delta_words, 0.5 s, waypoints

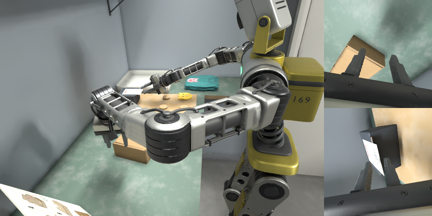R -142 540 1175, -90 41 14, 40 91 -6, 25. L -191 481 604, -2 98 21, -100 -1 -5, 50. Base. Camera 643, -3 50 87, 100 6 0

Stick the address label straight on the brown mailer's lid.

R left 24 down 4 away 4 cw 1 L right 0 B500500500
